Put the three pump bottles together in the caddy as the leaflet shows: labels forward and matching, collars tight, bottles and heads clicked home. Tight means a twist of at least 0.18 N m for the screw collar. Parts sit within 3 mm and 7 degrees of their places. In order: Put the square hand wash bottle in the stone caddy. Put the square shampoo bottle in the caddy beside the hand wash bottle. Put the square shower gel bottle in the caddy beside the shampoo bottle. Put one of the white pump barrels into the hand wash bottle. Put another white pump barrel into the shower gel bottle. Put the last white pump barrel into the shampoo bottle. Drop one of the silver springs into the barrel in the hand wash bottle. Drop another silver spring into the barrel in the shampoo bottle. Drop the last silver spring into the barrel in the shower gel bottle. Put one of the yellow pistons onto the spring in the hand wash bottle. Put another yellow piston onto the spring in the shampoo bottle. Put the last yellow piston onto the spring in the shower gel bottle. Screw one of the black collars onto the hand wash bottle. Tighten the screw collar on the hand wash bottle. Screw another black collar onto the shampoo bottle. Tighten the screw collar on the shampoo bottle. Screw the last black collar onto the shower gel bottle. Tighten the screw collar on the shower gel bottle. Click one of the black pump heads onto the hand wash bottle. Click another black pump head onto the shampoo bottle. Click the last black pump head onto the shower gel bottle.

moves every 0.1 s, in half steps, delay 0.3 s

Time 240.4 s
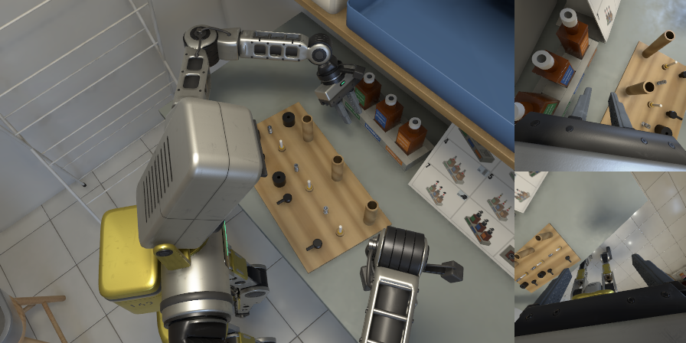C561 R527713298500600500513500401110e502669231 L525769425534587464426501433032e435713451

L407546457534536517500
L425538467528530511500
L448526475519520506500
L466516483513512505500
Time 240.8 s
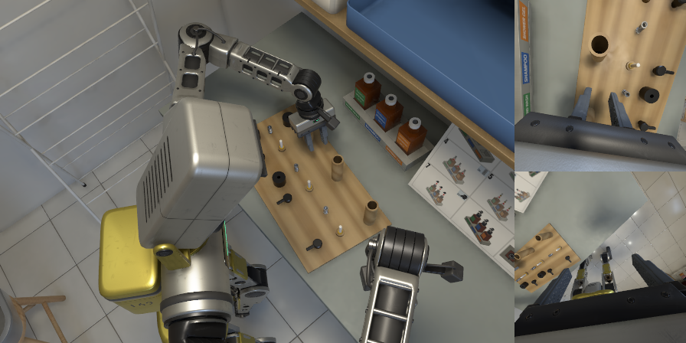C561 R527713298500600500513500401110e502669231 L501782413508598484409501460032e432711451

L483508493
hold
hold
hold
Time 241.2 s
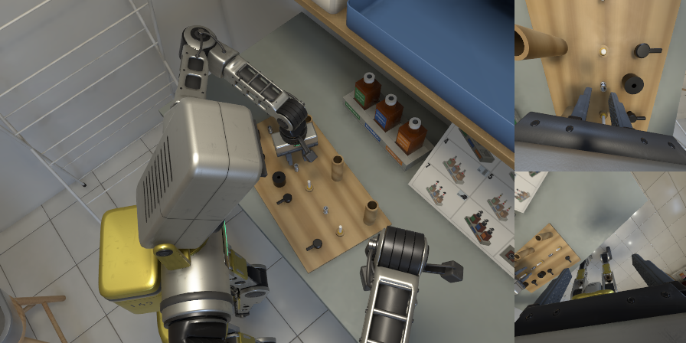C561 R527713298500600500513500401110e502669231 L488788407501600500403501475032e433714451

hold
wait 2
L501516498
L499530497
L498532499
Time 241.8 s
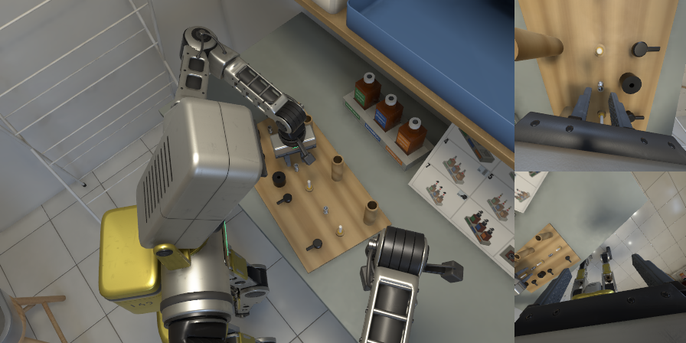C561 R527713298500600500513500401110e502669231 L487788407500600500403500476032e433714451

L500528500
L498516499
L500504500
L500500500
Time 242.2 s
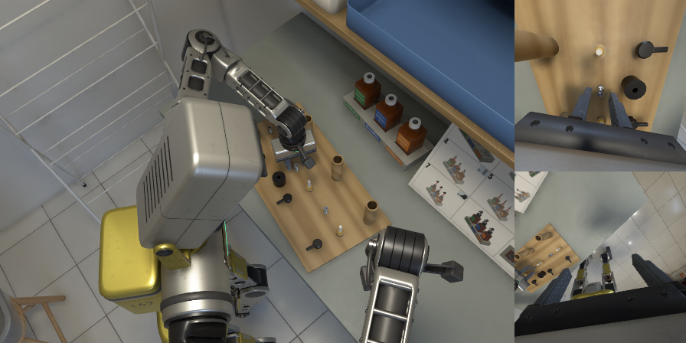C561 R527713298500600500513500401110e502669231 L487794407500600500403500476032e434716450

L500500500500502500468
hold
hold
hold
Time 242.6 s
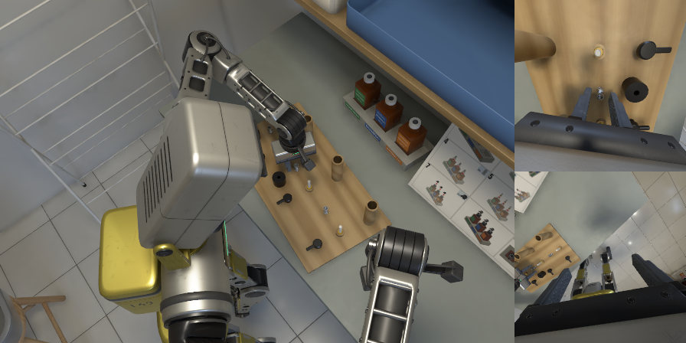C561 R527713298500600500513500401110e502669231 L487795407500600500403500476031e434717450

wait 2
L502486501
L505472503500496500500
L515468513499488502500
L530472528497480501500
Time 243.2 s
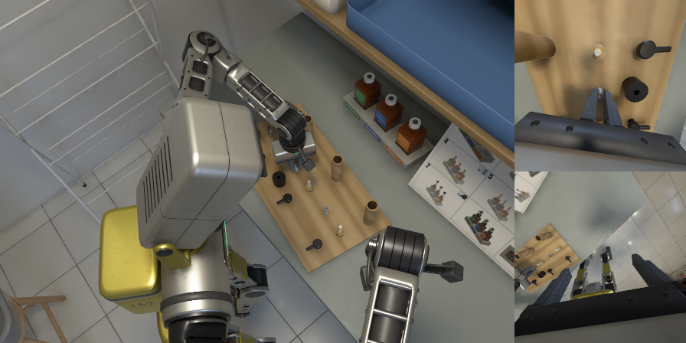C561 R527713298500600500513500401110e502669231 L487795407500600500403500477012e434717450

L548468545495468502500
L559462558494458503500e513494501
L572454568492450502500e523496499
L581448573492444502500e531510497
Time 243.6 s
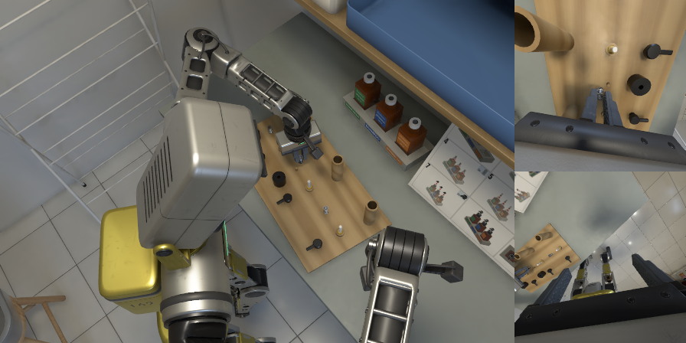C561 R527713298500600500513500401110e502669231 L492788411500600498406499466012e434715451

L581442576492440502500e537516496
L580440575493438501500e545514493
L581438573493436501500e553510491
L580440575493436501500
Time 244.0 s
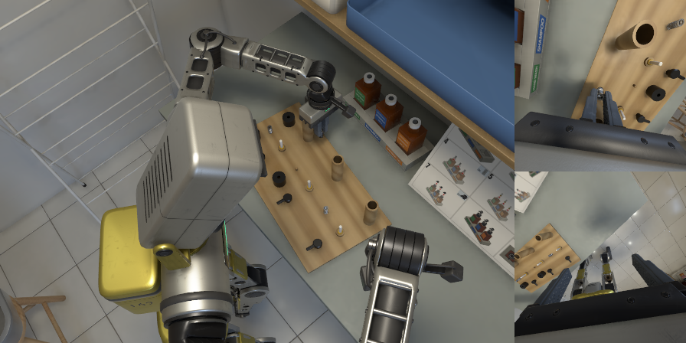C561 R527713298500600500513500401110e502669231 L508777426499600492427493432012e438715450

L580446577495438502500
L578456578498444503500
L566470570501454507500
L554484558500466509500
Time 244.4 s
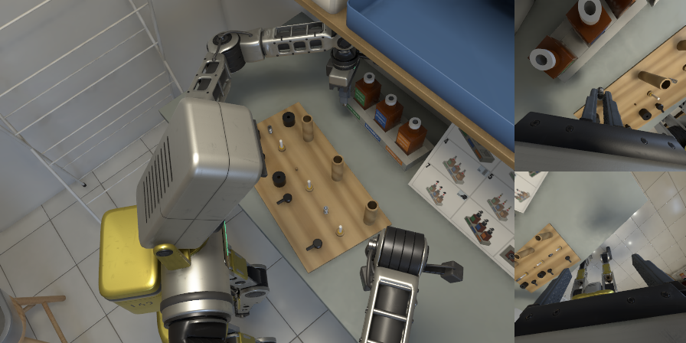C561 R527713298500600500513500401110e502669231 L526764443503599486467487407012e450718448

L538494542500478509500
L524498530502486505500
L511500518503494504500
L503500506
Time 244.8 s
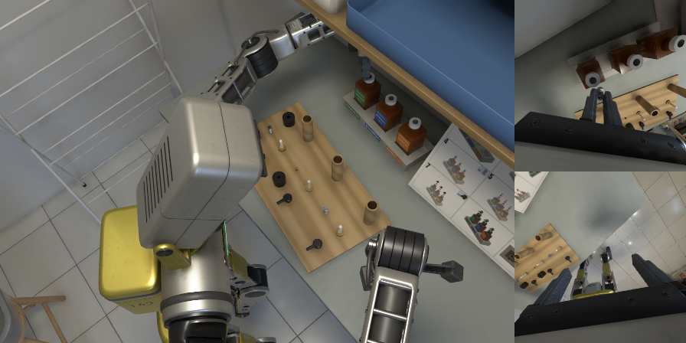C561 R527713298500600500513500401110e502669231 L539758457502599484498484401012e469716441

hold
hold
hold
hold
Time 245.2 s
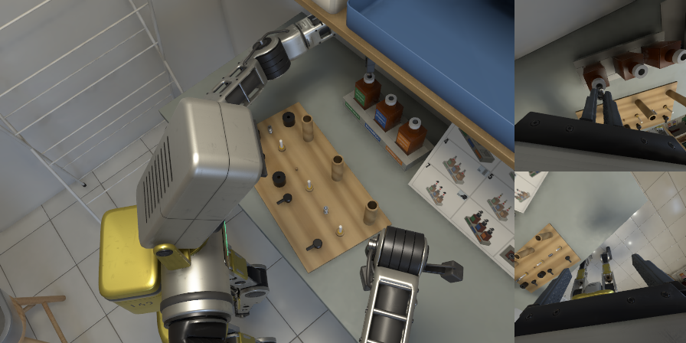C561 R527713298500600500513500401110e502669231 L542757459501599484503484401012e477714437

hold
L500504500
L501508498
L502510497501498498500
L504510497
L500508500500500500500
L500506500
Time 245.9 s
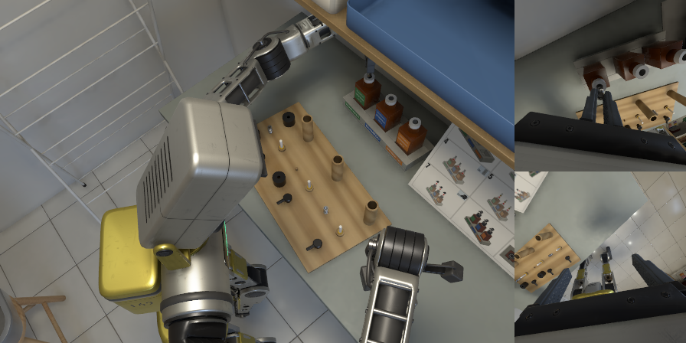C561 R527713298500600500513500401110e502669231 L542758459501599485503485401012e477714437

L500506500
L501504503
L500502504
L500502504504500500500
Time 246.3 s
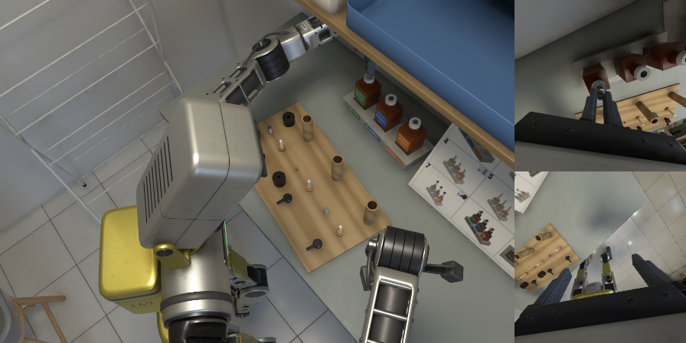C561 R527713298500600500513500401110e502669231 L542760459501599485503485401012e476715437

L499504502511500501500
L501508498513500501500
L502510497514500499500
L499510497513500501500
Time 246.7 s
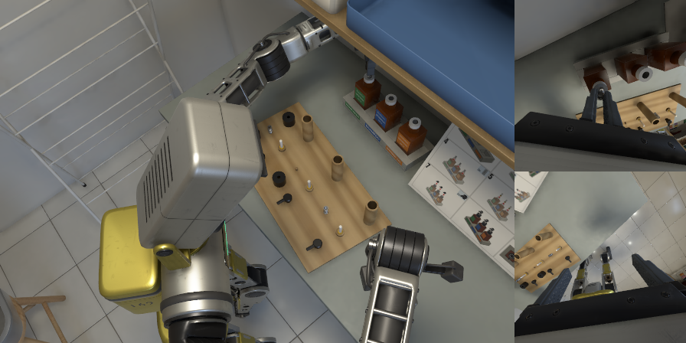C561 R527713298500600500513500401110e502669231 L542761460501599486503486401012e476715437

L499508497512500500500
L500510496509500500500
L499510497
L500508500
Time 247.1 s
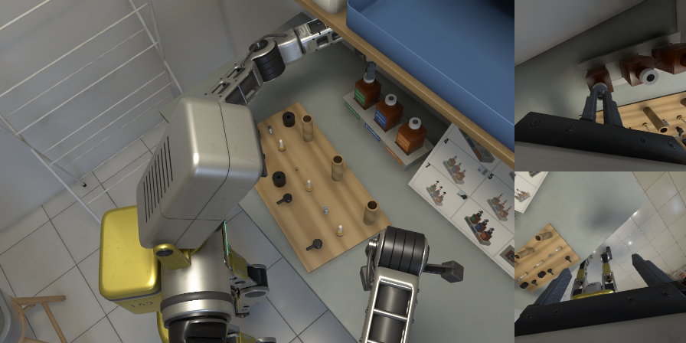C561 R527713298500600500513500401110e502669231 L542763459501600497503496400012e474717439

hold
hold
hold
L500500500500500500514
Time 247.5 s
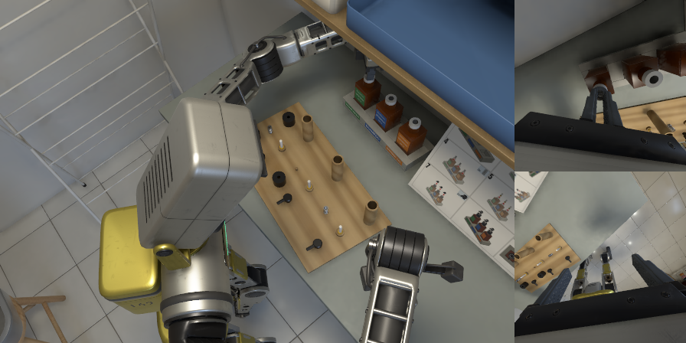C561 R527713298500600500513500401110e502669231 L542765459500600501503501400012e473718439

hold
hold
hold
L500498500
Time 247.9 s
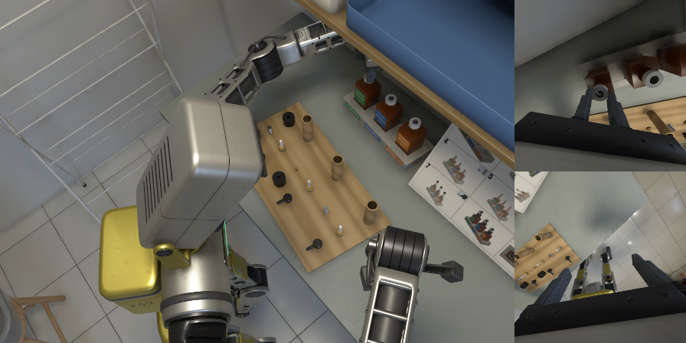C561 R527713298500600500513500401110e502669231 L542765459500600500503500400026e473718439

L500494500
L500490500
hold
hold
hold
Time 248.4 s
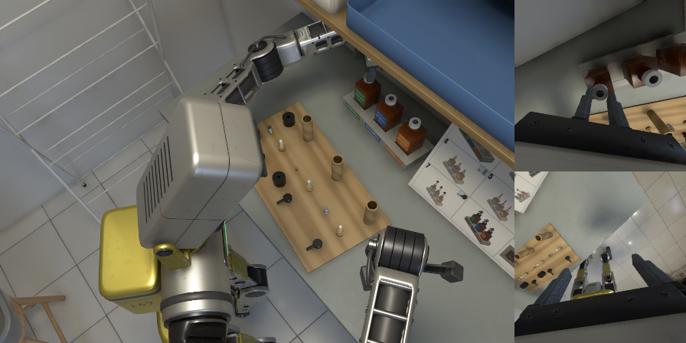C561 R527713298500600500513500401110e502669231 L542764459500600500503500400026e473718439

L494496483500506500500
L487492463500514500500
L477490439500522500500
L471492417500528500503
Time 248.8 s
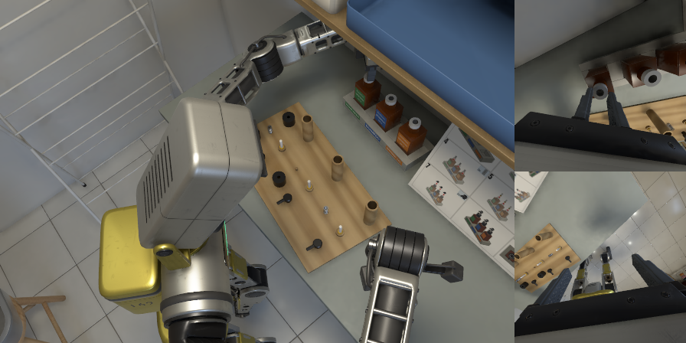C561 R527713298500600500513500401110e502669231 L542763458500600500503500400026e473718439

L464498397500536500500e460502519
L458506382500542500500
L454514373499546502500
L455518372497546501503
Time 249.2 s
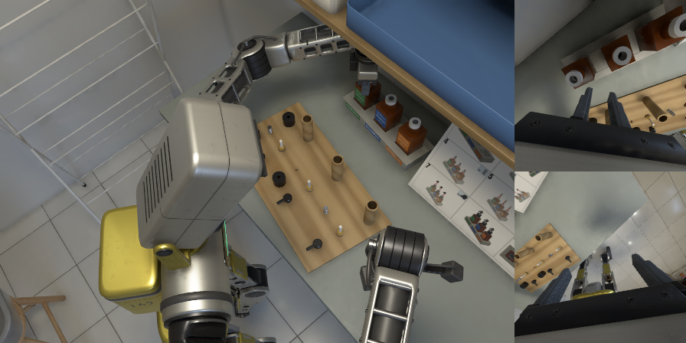C561 R527713298500600500513500401110e502669231 L536761443501600501484501401029e466719443

L457516373497544501500
L457514373499544502500
L453522375499544502500
L451534378499544502500
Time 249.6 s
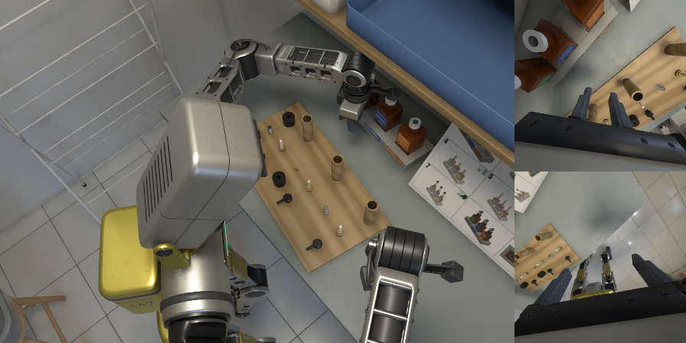C561 R527713298500600500513500401110e502669231 L527764416502600501452501412032e461721445

L448550388499542502500e530530476
L448564402499538502500
L455568422499532502500
L463566443499524502500
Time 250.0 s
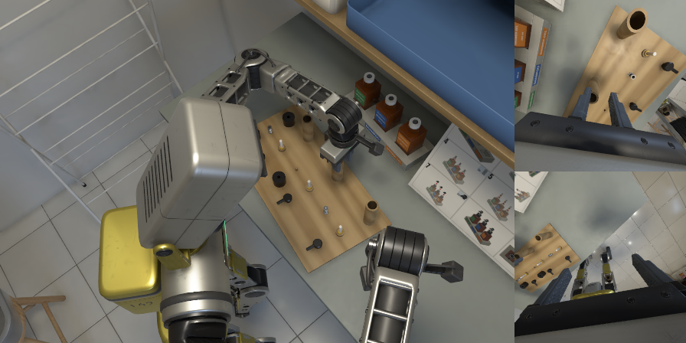C561 R527713298500600500513500401110e502669231 L516770389501600501426501433032e465726441

L476554466500514500500
L489538482500508500500
L497520494
hold
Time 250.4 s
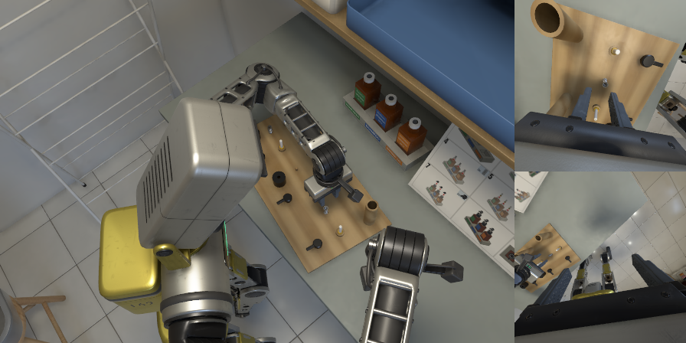C561 R527713298500600500513500401110e502669231 L507785374500600501413500450032e469734436

hold
hold
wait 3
L499514502
L498528503498500499500
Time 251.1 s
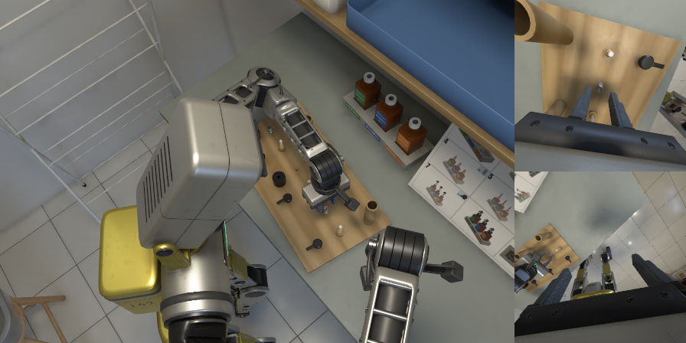C561 R527713298500600500513500401110e502669231 L506788373500600501412500452032e469737434

L499532502
L500526500
L500514500
L500504500
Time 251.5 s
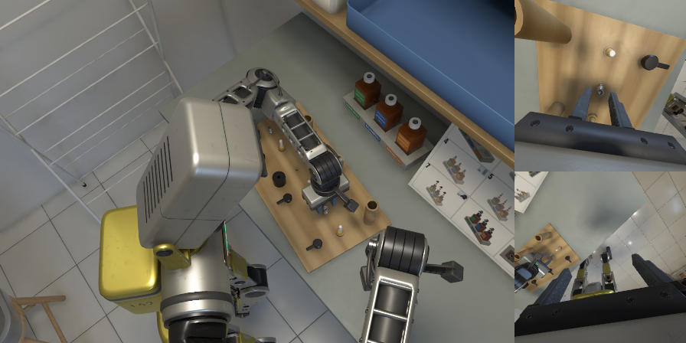C561 R527713298500600500513500401110e502669231 L506792373501600500412500452032e468738435

hold
L500500500500500500468
hold
hold
hold
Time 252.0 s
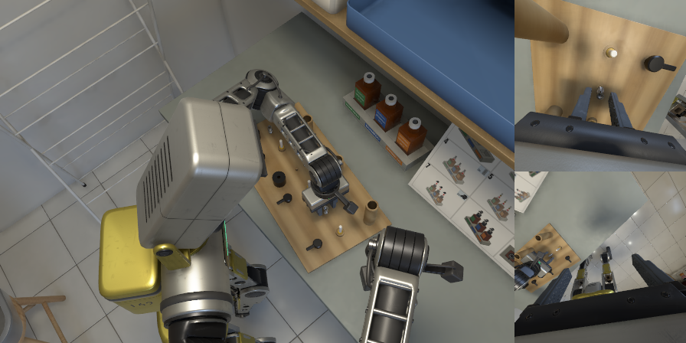C561 R527713298500600500513500401110e502669231 L506795373501600500412500452032e467739434

hold
hold
L500484500
L504470505500498500500
L519468515499488502500
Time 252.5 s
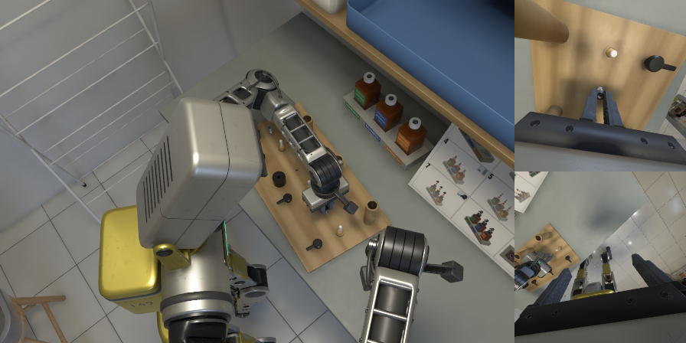C561 R527713298500600500513500401110e502669231 L506795373501600500412500452012e467739434

L537472532499478502500
L555466549499468502500
L568458563498460503500
L573452578496452503500
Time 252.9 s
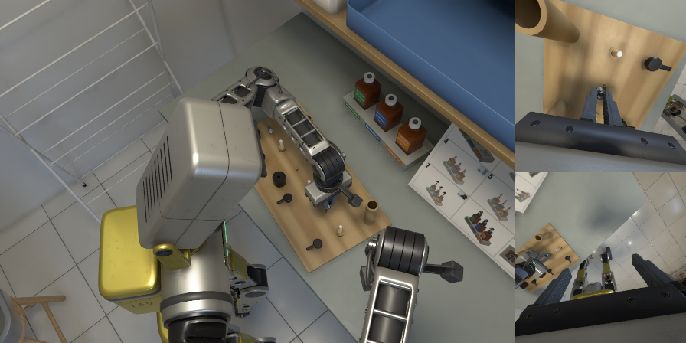C561 R527713298500600500513500401110e502669231 L509789375500600499415500447012e468737435

L574448588496446503500
L571444595495442504500
L567442597494440503500
L561442599494440503500
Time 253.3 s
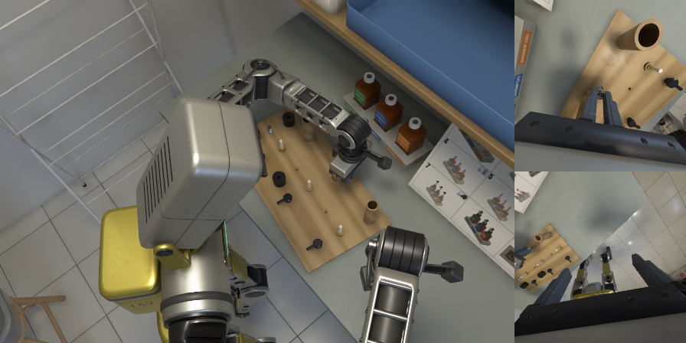C561 R527713298500600500513500401110e502669231 L524780391498600497437496422012e469732437

L559442600494442503500e516466500
L558448601493442501500
L558456601494444499500
L553470589497450498500
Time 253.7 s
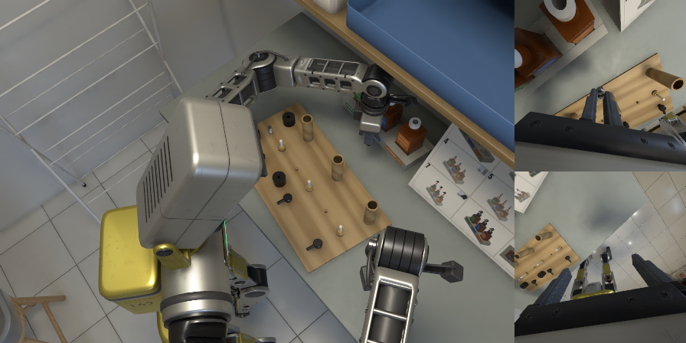C561 R527713298500600500513500401110e502669231 L538767412497599490478490403012e471726438

L544482573499460497500
L531492554501472498500
L522498535501482498500
L511500518
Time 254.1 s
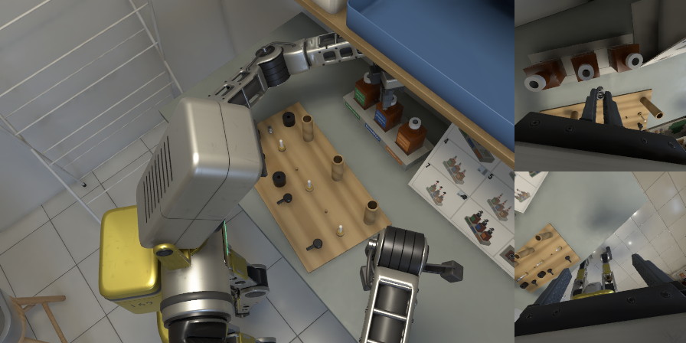C561 R527713298500600500513500401110e502669231 L550758433502599485517485403012e477719436

hold
L500500500500500500500
hold
hold
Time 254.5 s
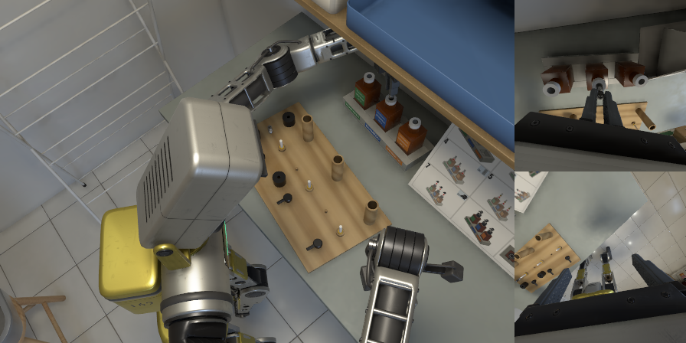C561 R527713298500600500513500401110e502669231 L554757439505599485528484405012e481717433

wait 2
L503504499
L503508499
L503510499
L503510499
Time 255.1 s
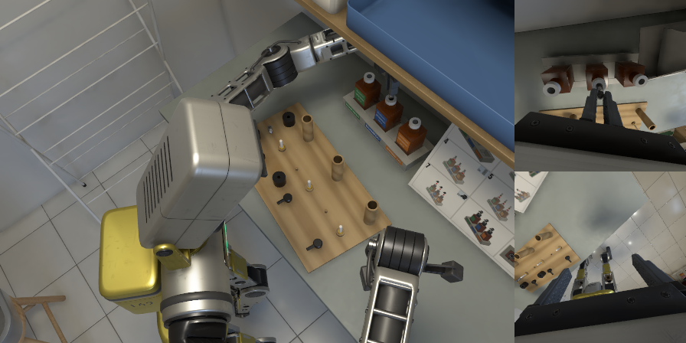C561 R527713298500600500513500401110e502669231 L554757439505599485528484405012e481717433

L500510500
hold
L499502502
L500502504
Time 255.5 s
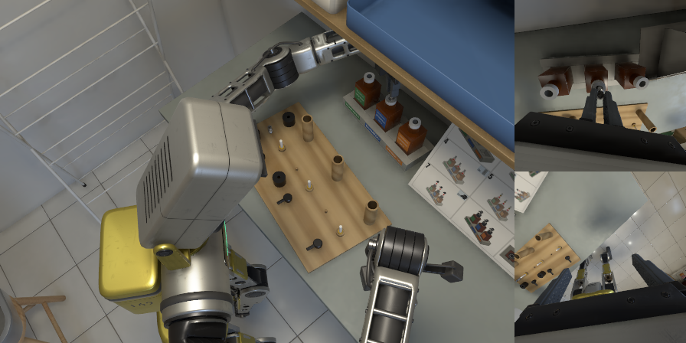C561 R527713298500600500513500401110e502669231 L554760439505599485528484405012e482717432

L500502504503500499500
L499504502508500502500
L500506500511500504500
L502506497512500502500
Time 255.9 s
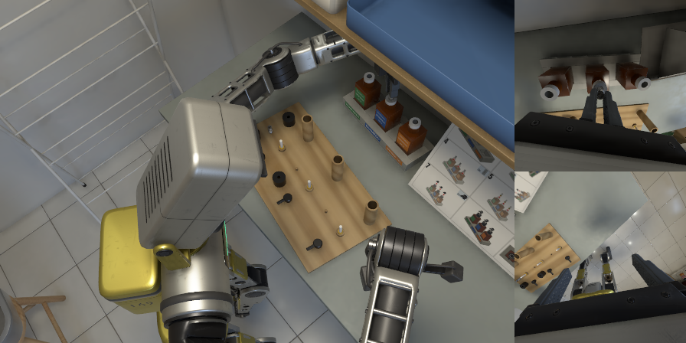C561 R527713298500600500513500401110e502669231 L554760440505599485528485405012e482718433

L502508497514500503500
L499510497511500504500
L502510497510500503500
L502510497508500502500
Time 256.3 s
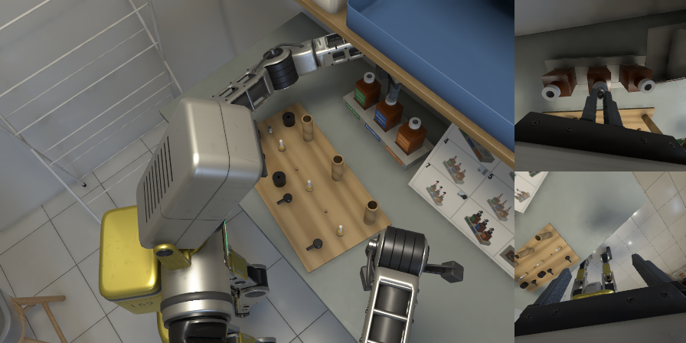C561 R527713298500600500513500401110e502669231 L554762439503600494528493404012e482718432

L501510498
L500508500
hold
hold
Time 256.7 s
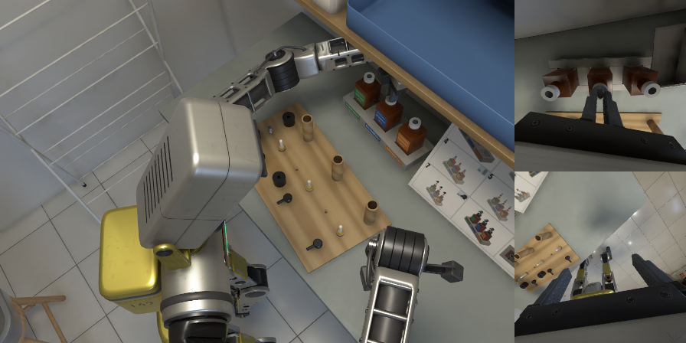C561 R527713298500600500513500401110e502669231 L554764439501600501528501404012e483719431

L500500500500500500514
hold
L502500501
L502496501
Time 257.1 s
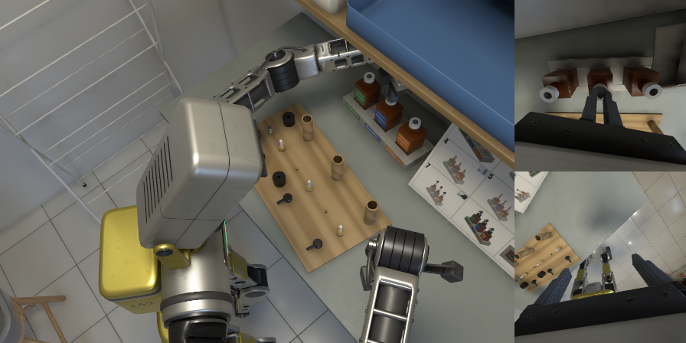C561 R527713298500600500513500401110e502669231 L554764439501600501528501404012e483719431

L501490498
hold
L500496500
hold
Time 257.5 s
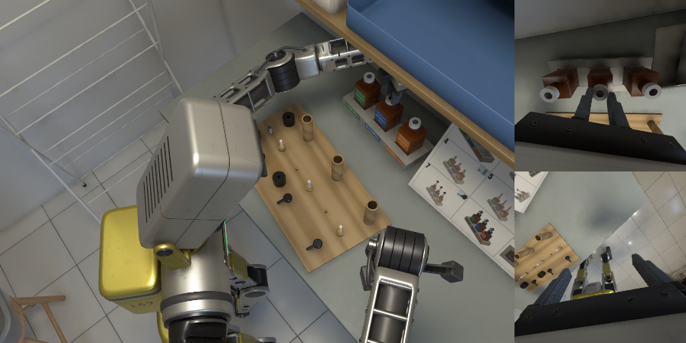C561 R527713298500600500513500401110e502669231 L555764439501600501528501404026e483719431

hold
L482498499
L461496501
L436496503499502502500e440504545
L417498504499502502503e423502551
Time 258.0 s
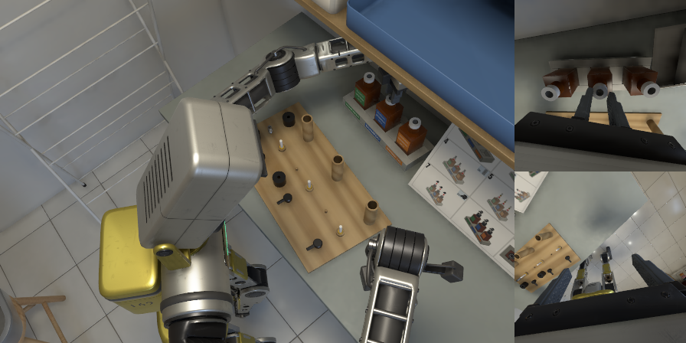C561 R527713298500600500513500401110e502669231 L555763439501600501528501404026e483719431

L397502504499502502500e401500554
L382504505499502502500e385490553
L377508506499502502500
L374512507499504502500
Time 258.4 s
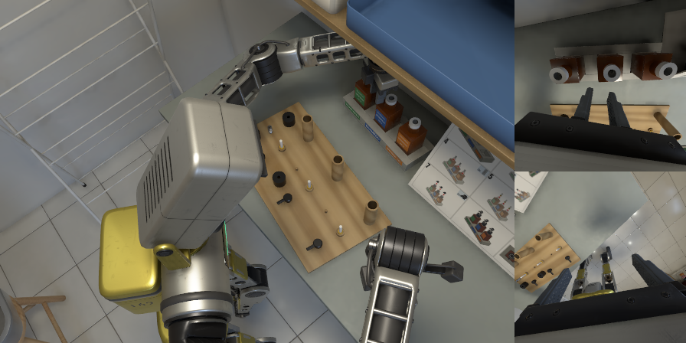C561 R527713298500600500513500401110e502669231 L542762439500600501528501404029e470720440

L374514507
L376518508497502501503
L378524505497502501500
L381532504
